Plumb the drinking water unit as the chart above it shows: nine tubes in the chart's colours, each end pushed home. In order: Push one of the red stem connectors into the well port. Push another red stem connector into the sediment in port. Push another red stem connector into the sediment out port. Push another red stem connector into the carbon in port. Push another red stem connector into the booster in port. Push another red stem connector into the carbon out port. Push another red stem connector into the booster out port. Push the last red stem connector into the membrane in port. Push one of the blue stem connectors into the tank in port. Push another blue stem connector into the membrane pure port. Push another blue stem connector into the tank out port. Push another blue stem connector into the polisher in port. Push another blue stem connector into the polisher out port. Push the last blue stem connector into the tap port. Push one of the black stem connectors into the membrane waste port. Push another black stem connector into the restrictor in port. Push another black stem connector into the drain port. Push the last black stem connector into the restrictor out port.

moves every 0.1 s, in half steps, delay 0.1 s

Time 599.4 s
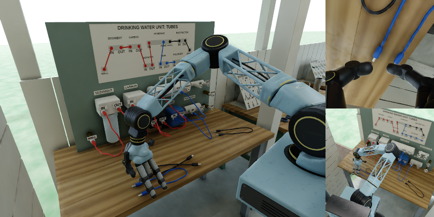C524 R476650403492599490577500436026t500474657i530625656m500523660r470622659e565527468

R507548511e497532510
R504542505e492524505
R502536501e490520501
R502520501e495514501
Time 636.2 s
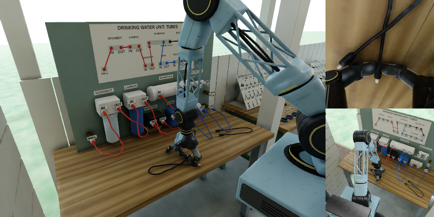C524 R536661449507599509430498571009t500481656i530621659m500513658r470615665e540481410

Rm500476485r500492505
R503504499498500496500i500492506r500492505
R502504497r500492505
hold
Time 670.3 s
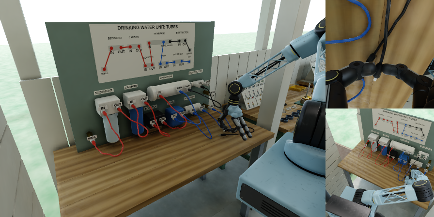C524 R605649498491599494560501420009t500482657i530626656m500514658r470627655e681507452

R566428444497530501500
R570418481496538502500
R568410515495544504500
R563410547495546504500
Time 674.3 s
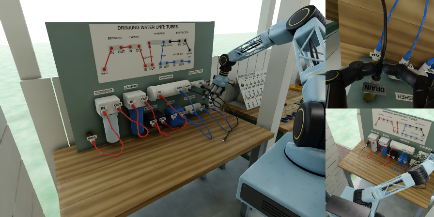C524 R601618567485598516429500430009t500482657i530626656m500514658r470627655e656502462

R485498521504500505500
hold
R488498516503498502500
hold
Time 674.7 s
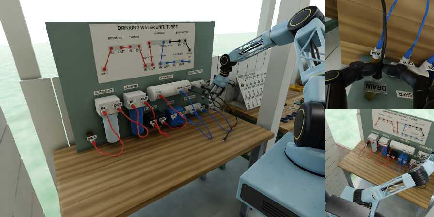C524 R600618568483597518428500430008t500483656i530626656m500514657r470627655e657503462

hold
R492498505
R497498498
R498500496
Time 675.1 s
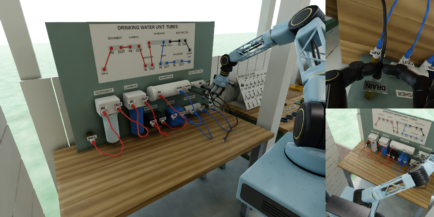C524 R600618568482597519429500430008t500482657i530626656m500514658r470627655e658502461

hold
R498500499
hold
hold
R498500499498500499500
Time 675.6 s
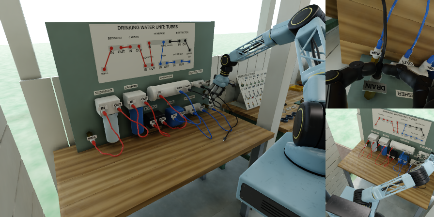C524 R600618568482597518429500430008t500482657i530626656m500514658r470627655e658502461

R498498499498502496500
R498498499496504495500
hold
R500498500497502498500
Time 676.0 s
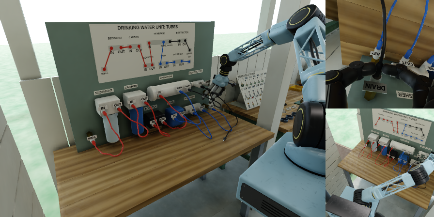C524 R600618568485597517427500431008t500482657i530626656m500513658r470627655e656501461

R500498500496502495500
hold
hold
hold
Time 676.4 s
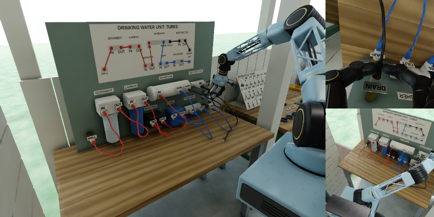C524 R600618568487598515426501432008t500482657i530626656m500513658r470627655e654502462

R498498503504500505500
R493498508509500508500
R491498511509498508500
R488498516508498507500
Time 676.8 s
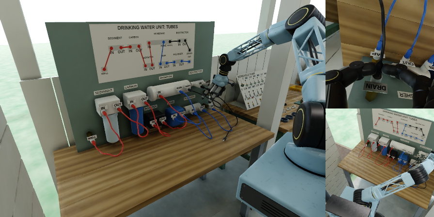C524 R600618568485597517426500433008t500482657i530626656m500514658r470627655e655501462

hold
hold
R495498504
R500498496
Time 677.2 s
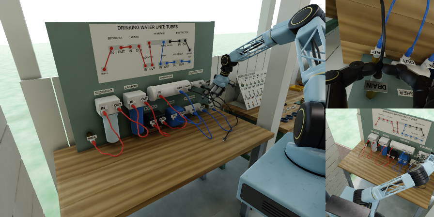C524 R600618568482596520426500432008t500482657i530626656m500514658r470627655e658501460

R501498494
hold
hold
R501498498500500500500t500512493m500482490
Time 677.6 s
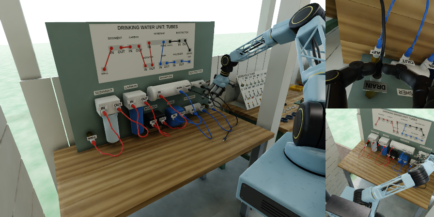C524 R600618568482596520426500432008t500482657i530626656m500513658r470627655e658500460

Rt500505498m500492497
Rt500499500m500499500
Rm500500499
Rt500499499m500500499
Rt500499499m500500499
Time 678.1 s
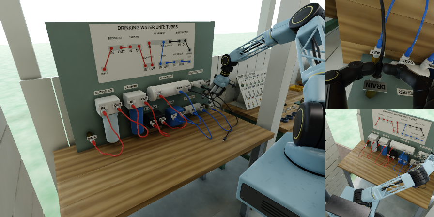C524 R600618568482596520426500432012t500480658i530626656m500515659r470627655e658500460

Rt500497499m500502499
Rt500494500m500507500
R500500500m500509501r500499501
Rr500498502
Rm500503501
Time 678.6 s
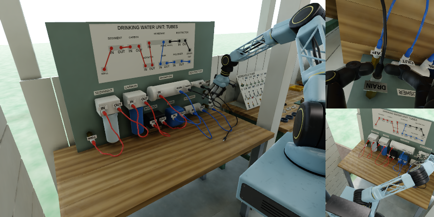C524 R601618567482596520426500432022t500476657i530626656m500521659r470627655e658500460

R497500498t500500501i500499501
hold
hold
hold
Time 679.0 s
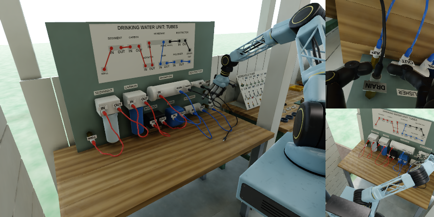C524 R600618567482596520426500432026t500474658i530625657m500524660r470625657e658500460

R499500502500504500500
R499500502500510500500
R497500501500514500500
R497502501500514500500
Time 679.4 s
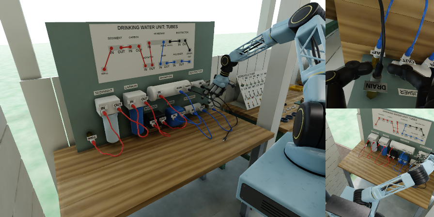C524 R600618568483596521423500436026t500474658i530625657m500524660r470625657e657500460

R497502501500512500500
R499504502500512500500
R500502500500514500500
R500500500500512500500
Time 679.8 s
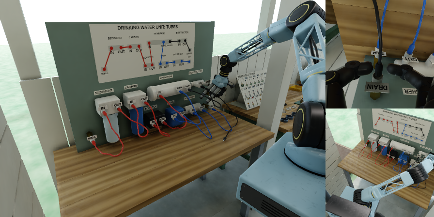C524 R600619568485596522418500443026t500475658i530625657m500524660r470625657e654498460

R497500501500508500500
hold
hold
hold
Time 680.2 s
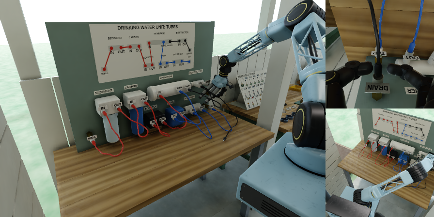C524 R600619568486596523415500447026t500475658i530625657m500524660r470625657e652497460

Rt500502500m500499501
Rt500505500m500496501
Rm500495500
Rt500504500m500495500
Rt500499500m500495500
Rm500495500
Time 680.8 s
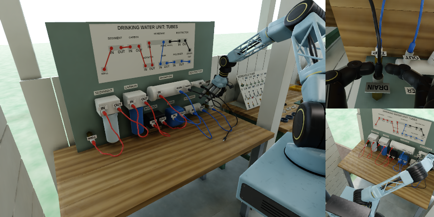C524 R600619568486596523415500447018t500478658i530625657m500519660r470625657e652497460

Rm500495500
Rm500495500
Rt500501499m500499499
Rt500507497i500498502m500491495r500497503
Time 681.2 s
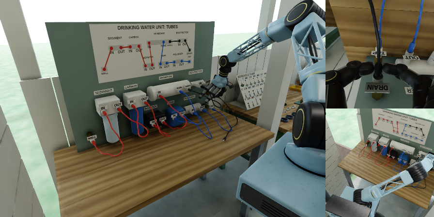C524 R599619568486596523415500447014t500477658i530625657m500514661r470625657e652497460

Rt500513493i500495505m500482488r500493506
R503498499t500517490i500491507m500475483r500493506
R503498499t500516491i500491507r500492506
Rt500516492i500492506r500492506
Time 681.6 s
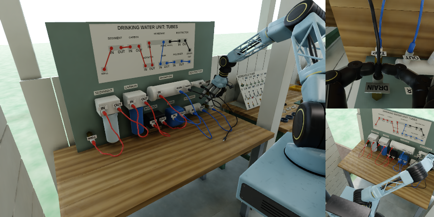C524 R600619568486596523415500447009t500480657i530619662m500513659r470619661e652497460

Ri500492505m500475484r500492506
Ri500492505r500492505
Ri500492505r500492505
Ri500492505r500492505
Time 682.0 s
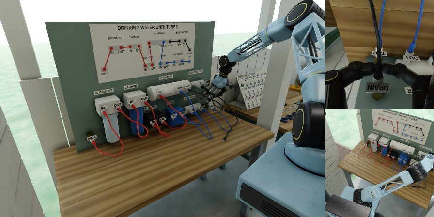C524 R600619568486596523415500447009t500481657i530609669m500513659r470610668e652497460

Ri500515489r500515489
Ri500515490r500515490
Ri500515489r500515489
Ri500510491r500510492
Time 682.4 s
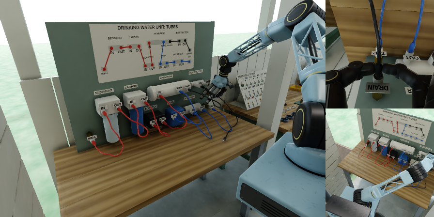C524 R600619568486596523415500447009t500481657i530618663m500513659r470619662e652497460

hold
hold
Rr500505495
hold
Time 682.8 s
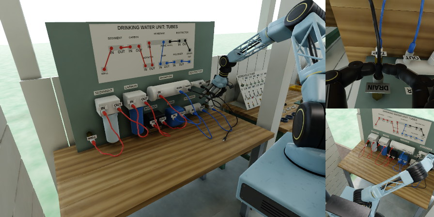C524 R600619568486596523415500447009t500481657i530625656m500513659r470624658e652497460

hold
R498498499
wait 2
R498498503502500501500
R496498507
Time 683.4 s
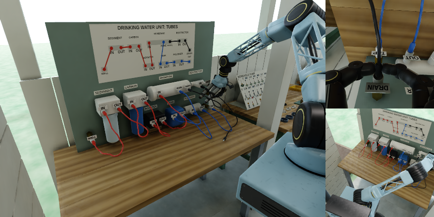C524 R600619568486596523415500447009t500481657i530626655m500513659r470624657e652497460

R493498512e501510505
R492498514
R492498514
hold
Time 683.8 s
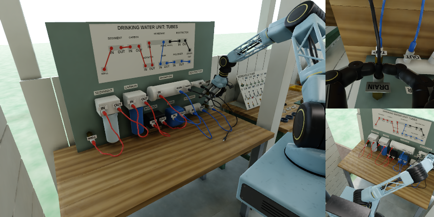C524 R599619569485596524415500447009t500481657i530626655m500513659r470625657e653498460

Rr500505495
hold
Rr500505495
R496496502r500505495
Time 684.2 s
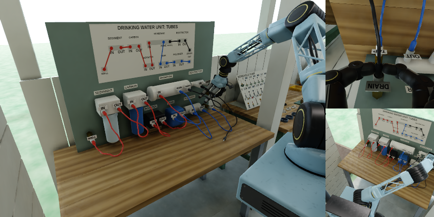C524 R599619569485596524416500447009t500481657i530626655m500513659r470626655e653498460

R499496497r500505495
R500498496
R502498497
R502498497
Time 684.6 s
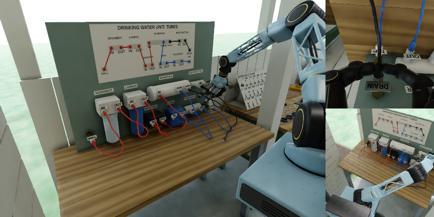C524 R599619569485596524415500447009t500481657i530626655m500513659r470631651e653498460

hold
R504498498
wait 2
Rt500511494m500480488r500498502
Rt500504498m500492497r500499501
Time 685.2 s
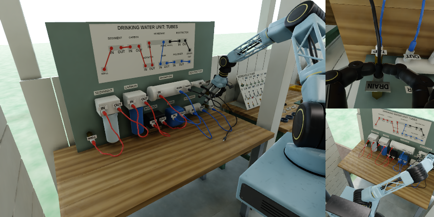C524 R599619569485596524415500447009t500481657i530626655m500513660r470631651e653498460

Rt500499500m500499500r500500499
Rm500500499r500501499
Rt500499499m500500499r500502498
Rm500500499
R501500498t500497499m500502499r500499501
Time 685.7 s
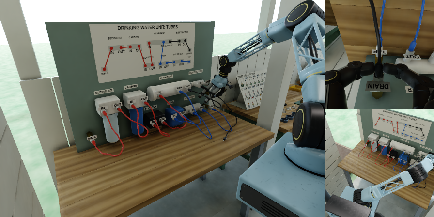C524 R599619569485596524415500447014t500479657i530626655m500516661r470631650e653498460

Rt500493501m500508499r500497503
R498498499t500494501i500499501m500509499r500496504
Rt500497501m500506500r500496504
Rt500500501r500496504
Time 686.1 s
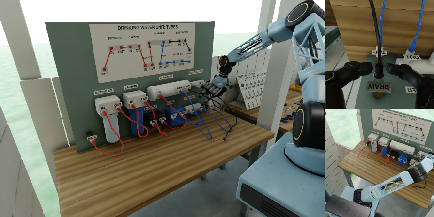C524 R600619569485596524415500447026t500474658i530625656m500523660r470629653e653498460

Rt500501500
Ri500500501r500498502
Rm500499500r500498502
hold
hold
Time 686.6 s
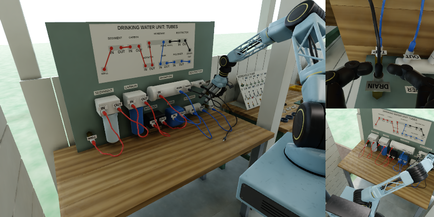C524 R599618569485596524415500447026t500474658i530626656m500524660r470625657e653498460

R515486486
R535470470498496499500
R560462452498486496500
R568472441493474496500r500501499
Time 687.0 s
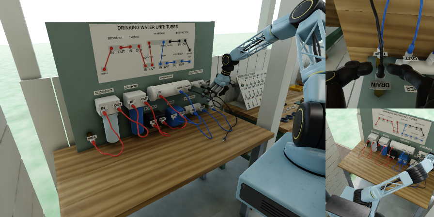C524 R604615565485596523416500445025t500474658i530625657m500523660r470624658e655495457

R576492436490460494500
R577508430487446490500
R564520424488436488500e569518474
R547528419491432488500e561518476
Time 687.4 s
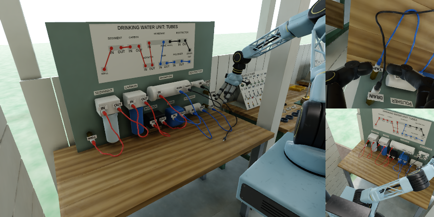C524 R619613551486598513437501423025t500474658i530625657m500523660r470625657e668492448

R527534413493432489500
R515536409495430490500
R500538407495430492500
R491540403497430493500
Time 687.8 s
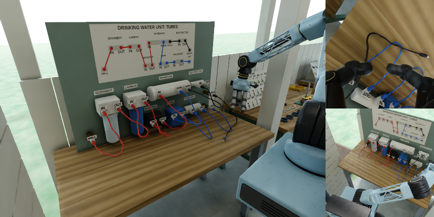C524 R624620533489599504481502402025t500474658i530625657m500523660r470625657e678494443

R480542401497432493500
R474540400499432495500
R466540402499432495500e516504493
R456542406500432496500e509506501
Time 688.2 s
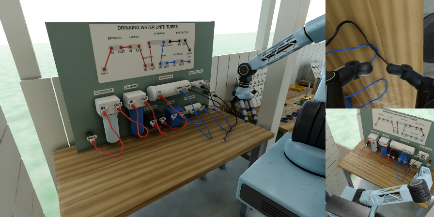C524 R621628513493600499529501404025t500474658i530625657m500523660r470625657e682493439

R440542414500436496500e492506514
R425542424500442496500e472506527
R417540440502452497500e462510540
R419542456502462497500e458516547
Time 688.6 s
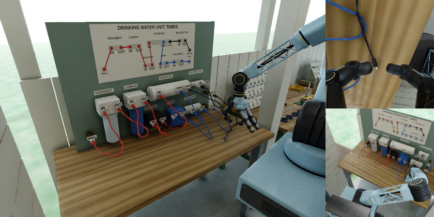C524 R608637496497600498568500426025t500474658i530625657m500523660r470625657e681494441

R442546472501476498500
R468546483501486498500
R488530493
hold
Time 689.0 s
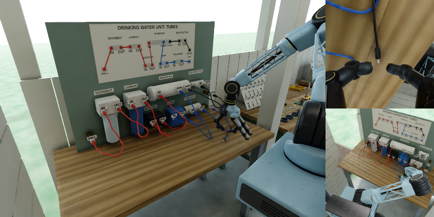C524 R598646491499600499579500438025t500474658i530625657m500523660r470625657e674498450

hold
hold
hold
R503512507495496504500
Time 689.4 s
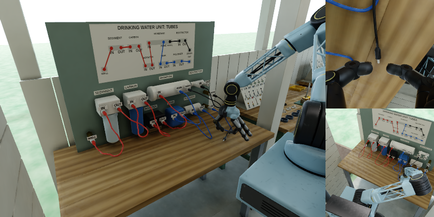C524 R598646491499600499578500438025t500474658i530625657m500523660r470625657e673499451

R505524510491492506500e540554515
R510534515489488507500e566590519
R507534511490490505500e571606517
R504534509492494505500e573614511
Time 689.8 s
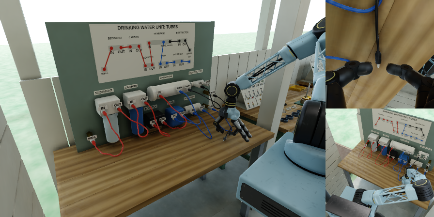C524 R599652493495600492583500444025t500474658i530625657m500523660r470625657e684514454

R503534507495496504500e563612508
R504534505e544586505
R503532502
R500522500
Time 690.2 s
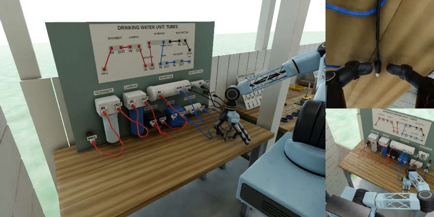C524 R600659494493599489584500445025t500474658i530625657m500523660r470625657e693532456

hold
hold
hold
hold
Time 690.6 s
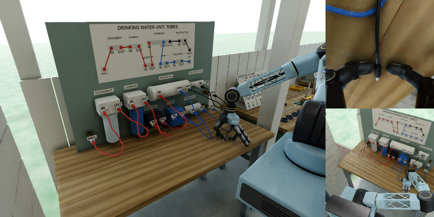C524 R599660494493599490584500445025t500474658i530625657m500523660r470625657e692532456

R495504497500504500500
R491510495500510500500
hold
Ri500501499
Rm500501501
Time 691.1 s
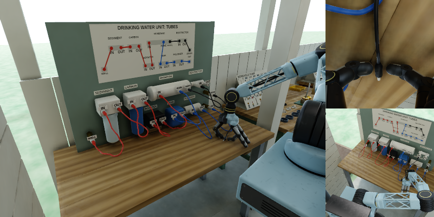C524 R598661494493599490581500441024t500475657i530625657m500522659r470625657e692532456

Rt500499501
Ri500499501m500501502
Rt500502501m500498501
Rt500504501m500496501
hold
Rt500504501m500496501
Rm500496501
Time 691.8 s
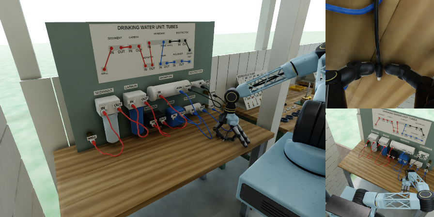C524 R598661494493599490581500441017t500478657i530625657m500519659r470625657e692532456

Rt500503501m500496501
Rm500496501
R503506499t500501499m500496498r500499501
Rt500507495i500496503m500487492r500495505
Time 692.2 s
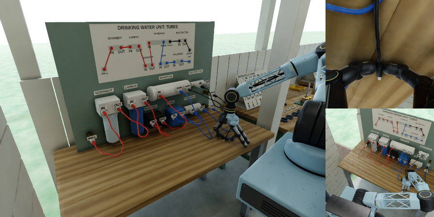C524 R598660494493599490581500441012t500480658i530625657m500516660r470625657e692532456

Rt500513492i500493506m500478486r500493506
R500504500t500514492i500493506m500477485r500492506
Rt500515493i500493506m500477486r500491507
R500502500501500503500i500493506m500477486r500493505
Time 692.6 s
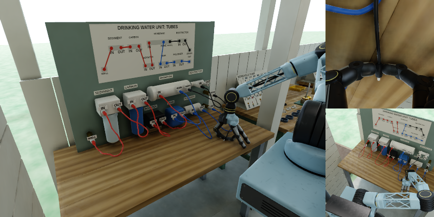C524 R599661493494599490581499441009t500482656i530624658m500514658r470615665e691532457

Ri500493506
R497504501i500492506r500495504
Rt500514492i500504496m500476485r500506496
Ri500508492r500511491
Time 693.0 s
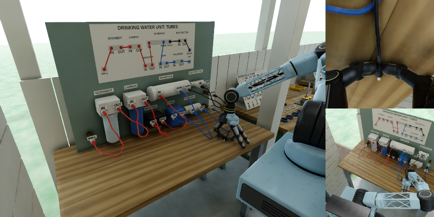C524 R599661493494599489581498441008t500482656i530621660m500514659r470613667e691532457

Ri500509492r500514488
Ri500503497r500508493
Ri500499501r500500501
Ri500496504
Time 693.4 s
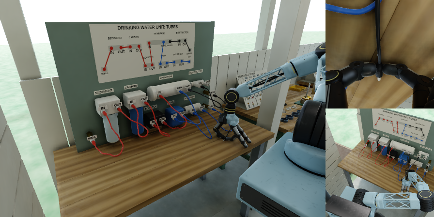C524 R598661494493599490581500441008t500483656i530628654m500514659r470625657e691532457

Rr500496504
hold
hold
hold
R502476501
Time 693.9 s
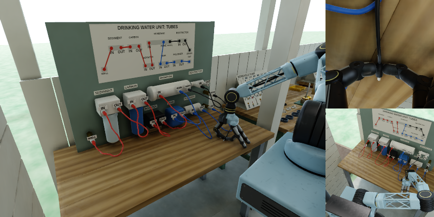C524 R598661493493599490581500441008t500482656i530626656m500514659r470620661e692532457

R505448503500504500500e510468480
R513420510499518497500e511452470
R525412517498532496500
R535410528496546495500
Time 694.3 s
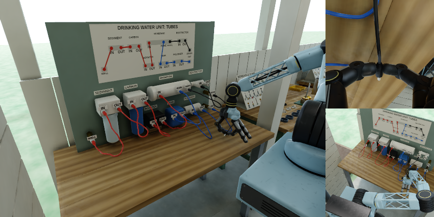C524 R600650495493599490576499435008t500482656i530624657m500514659r470620661e693526453

R542412535494556494500
R544414543490564494500e501446468
R540416550488566493500e495456478
R533416557487566494500
